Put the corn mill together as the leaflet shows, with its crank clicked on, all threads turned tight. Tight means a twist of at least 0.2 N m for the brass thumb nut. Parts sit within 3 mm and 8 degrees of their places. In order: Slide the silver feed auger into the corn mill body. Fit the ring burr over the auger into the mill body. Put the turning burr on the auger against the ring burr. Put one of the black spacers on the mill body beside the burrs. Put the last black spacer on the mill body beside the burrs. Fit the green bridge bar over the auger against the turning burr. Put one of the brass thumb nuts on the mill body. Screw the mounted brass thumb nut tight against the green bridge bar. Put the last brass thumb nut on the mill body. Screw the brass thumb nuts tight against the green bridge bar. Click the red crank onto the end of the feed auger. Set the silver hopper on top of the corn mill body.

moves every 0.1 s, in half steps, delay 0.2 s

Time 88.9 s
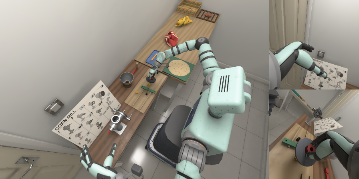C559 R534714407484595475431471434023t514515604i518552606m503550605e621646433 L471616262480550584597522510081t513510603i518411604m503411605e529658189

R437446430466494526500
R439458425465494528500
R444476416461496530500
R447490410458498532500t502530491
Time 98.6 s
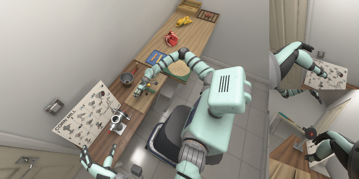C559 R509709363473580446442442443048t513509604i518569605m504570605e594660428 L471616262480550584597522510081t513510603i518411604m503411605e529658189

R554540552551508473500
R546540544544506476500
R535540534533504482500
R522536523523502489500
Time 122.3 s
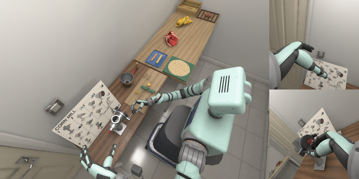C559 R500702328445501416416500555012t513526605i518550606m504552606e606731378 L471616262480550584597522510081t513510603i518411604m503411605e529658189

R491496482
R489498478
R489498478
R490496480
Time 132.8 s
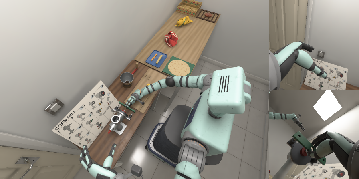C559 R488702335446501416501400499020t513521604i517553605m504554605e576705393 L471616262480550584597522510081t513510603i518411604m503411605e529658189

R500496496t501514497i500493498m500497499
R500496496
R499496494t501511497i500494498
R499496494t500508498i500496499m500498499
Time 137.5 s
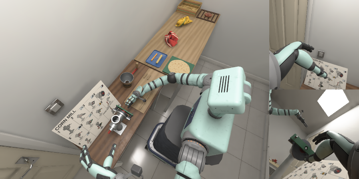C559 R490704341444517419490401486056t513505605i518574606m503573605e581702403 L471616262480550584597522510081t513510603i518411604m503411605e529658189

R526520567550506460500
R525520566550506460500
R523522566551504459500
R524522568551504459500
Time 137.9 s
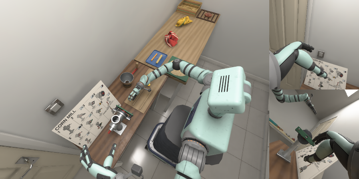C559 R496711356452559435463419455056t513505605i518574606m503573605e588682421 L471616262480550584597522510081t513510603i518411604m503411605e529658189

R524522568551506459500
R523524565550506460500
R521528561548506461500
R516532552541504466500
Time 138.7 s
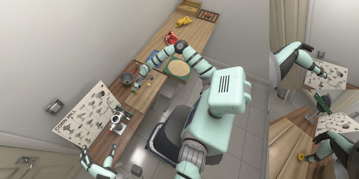C559 R505725385496600494431493428056t513505605i518574606m503573605e577636414 L471616262480550584597522510081t513510603i518411604m503411605e529658189

hold
hold
hold
hold
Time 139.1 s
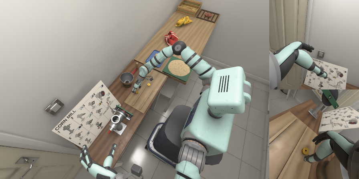C559 R506730387499600500431499428056t513505605i518574606m503573605e575637412 L471616262480550584597522510081t513510603i518411604m503411605e529658189

hold
R502518499501500497500t500502500i500498500m500497500
R502538499t500508500i500493500m500491500
R503540501t500512500i500489500m500488500
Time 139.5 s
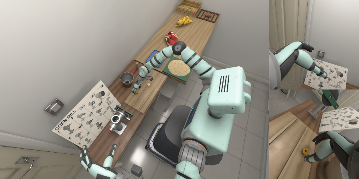C559 R506730386499600500431499428056t513505605i518574606m503573605e574637412 L471616262480550584597522510081t513510603i518411604m503411605e529658189

R503534501t500511500i500489500m500488500
R503522501t500511500i500488500m500488500
Rt500510500i500494500m500494500
R504500500t500504500i500494500m500495500
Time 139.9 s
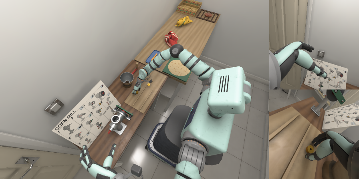C559 R506738386501600500431500428036t513515605i518564606m503562606e572644411 L471616262480550584597522510081t513510603i518411604m503411605e529658189

Rt500500499i500498500m500498500
Rt500504499i500495499m501496499
Rt501512497i499492498m501495498
Rt501517495i499490496m500494497
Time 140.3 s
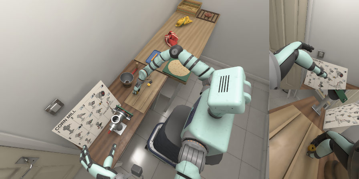C559 R506740386500600500431500428023t513520605i518557606m503556606e572645412 L471616262480550584597522510081t513510603i518411604m503411605e529658189

Ri499491497
Rt501514496m500494498
R502496499t501511498i500493499m501495499
R502488499
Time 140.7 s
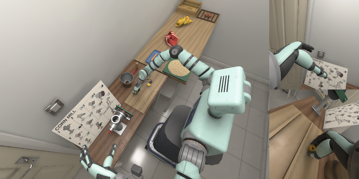C559 R506740386501600500431500428020t513522604i517554605m503554605e572645412 L471616262480550584597522510081t513510603i518411604m503411605e529658189

R502478499
R500466496495500503500
R496456491487502506500t501510497i500494498m500495498
R487452482476504510500t501509498i500495498
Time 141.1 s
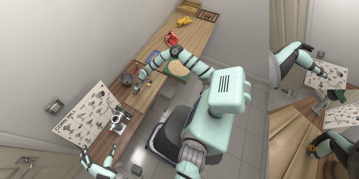C559 R506738386500600500431500428020t513521605i518554606m504555606e572643411 L471616262480550584597522510081t513510603i518411604m503411605e529658189

R481450474465506515500t500508498m500496498
R475452463452508521500t501510498
R469456455443510524500t501514496i499492498m500494498
R466460454439510525500t501516496i499491498
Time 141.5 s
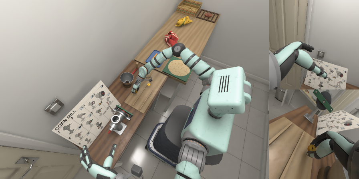C559 R503728381493598483430483431020t513521604i518554605m504554605e577644416 L471616262480550584597522510081t513510603i518411604m503411605e529658189

R466462454440510527500t501517495i499490497m500493498
R465462450438512528500
R465462450437512526500
R466464448437512526500t501515496i499491497
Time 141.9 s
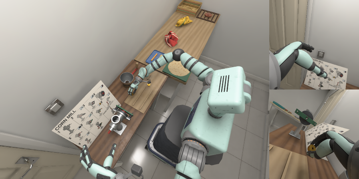C559 R494719370475580445432445452020t513522604i518554605m503554606e583664421 L471616262480550584597522510081t513510603i518411604m503411605e529658189

R466464448438512528500
R465466446440512527500t502514496i499492497m501494497
R467468445444512523500i500492498m501494498
R471474450453510518500t501513497i500493498
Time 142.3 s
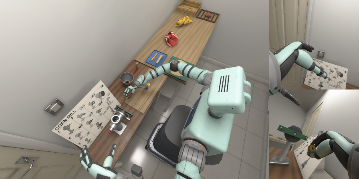C559 R486710358457541420443419489020t513522604i518554605m503554606e582688414 L471616262480550584597522510081t513510603i518411604m503411605e529658189

R475480457465506515500t501516496i500492498m500494498
R482488467478504511500i499491497
R491492478489504505500t501515496
Rt501514496i499492497
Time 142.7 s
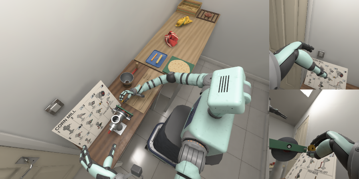C559 R478703348448506414455413521020t513521604i518554605m504554606e577702398 L471616262480550584597522510081t513510603i518411604m503411605e529658189

R504496498498500501500t501513497i500493498
Rt500511497i500494498m501495498
Rt500510498i500495499
R502496499
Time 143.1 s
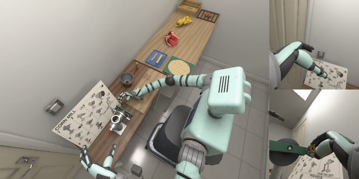C559 R476702345447500415457414526020t513521604i518554605m503554606e575704394 L471616262480550584597522510081t513510603i518411604m503411605e529658189

Rt501511497m500495498
hold
R502496499
R499496498500498500500
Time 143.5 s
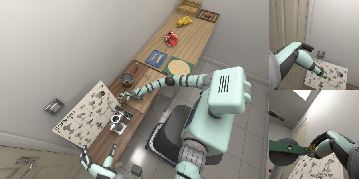C559 R476702344447500415457414526020t513521605i518554605m504554606e575704394 L471616262480550584597522510081t513510603i518411604m503411605e529658189

R498494496t501512497i499494498
R500494496i499493498
R500496496500498500500t501513497
R499496494
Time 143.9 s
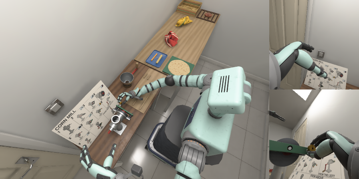C559 R476702344448500415457414526020t513521604i518554605m503554606e574703393 L471616262480550584597522510081t513510603i518411604m503411605e529658189

R498496492
R497496490
R498496492
R499496494
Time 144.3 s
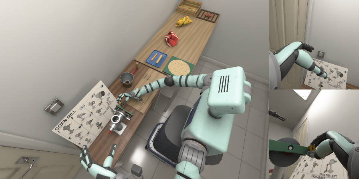C559 R475702342449500414457414526020t513521604i518554605m503554606e573702392 L471616262480550584597522510081t513510603i518411604m503411605e529658189

R499496494
R500496496495500489500
R502496499483500470500t501514497m500494498e515504517
R503496501473500458500t501516496i500492498
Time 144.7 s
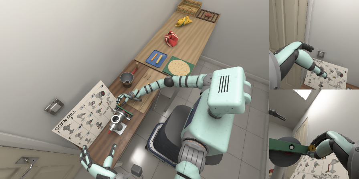C559 R474702341449500414457414526020t513521604i518554605m503554605e571702390 L471616262480550584597522510081t513510603i518411604m503411605e529658189

R501498502471502454500
R500498500471502454500
R500498500471500454500t501514496i499493498
R500498500471500454500t501513497i499494498m501496498
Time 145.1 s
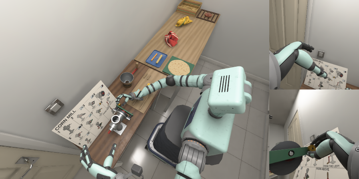C559 R473702341449500414435434539020t512521605i518553605m503553605e576705394 L471616262480550584597522510081t513510603i518411604m503411605e529658189

R500498500471500454500t502511497i499495498
R501496497471500454500i500496499
R501496497471500454500t502513497i500495499
R502498499478500464500t503517496i499493498m500494498
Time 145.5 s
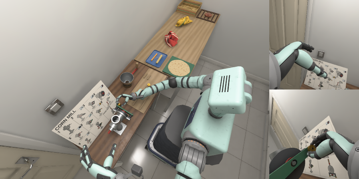C559 R473702341448499414418471550020t512521604i518553605m503553605e582712392 L471616262480550584597522510081t513510603i518411604m503411605e529658189

R502498499489502483500
Rt504517495i499492497
Rt504516496
R500498500
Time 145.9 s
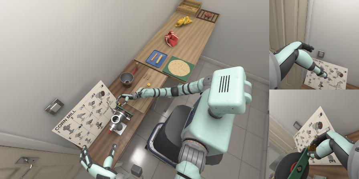C559 R473702341448498415415501552019t511521604i518553605m503554605e586722377 L471616262480550584597522510081t513510603i518411604m503411605e529658189

Rt501508498i500496499m500497499
Rt499500500i500501500m500501500
Rt499499500
Rt500499500i500502500m500502500
Rt500499500i500502500m500503500
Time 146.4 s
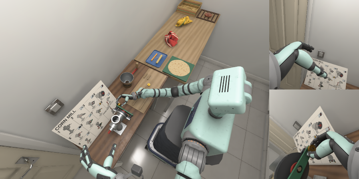C559 R473702341448498415415500552022t512519605i518554605m503554605e586722377 L471616262480550584597522510081t513510603i518411604m503411605e529658189

Rt500498500i500503500m500503500
Rt500493499i500509500m500509500
Rt501493499
Rt501496500m501506500
Rt501500500
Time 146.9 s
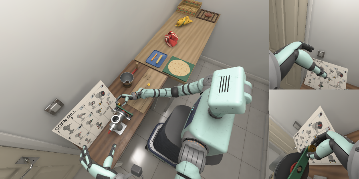C559 R473702340448498415415500552029t512517605i518558605m503559605e586722377 L471616262480550584597522510081t513510603i518411604m503411605e529658189

R504496500509500500500
R504494500523504502500
R506492499542510504500e499504485
R508492498563514505500e496500493
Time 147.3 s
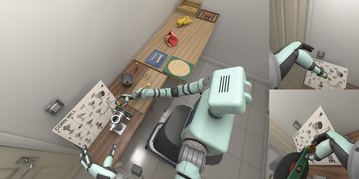C559 R473702340448501415415499552038t512513604i518564605m504564605e586722377 L471616262480550584597522510081t513510603i518411604m503411605e529658189

R505492497572516505500e490492512
R503494496574518506500e484482526
R500498496567516505500e481480525
R499498498551512504500e483480519
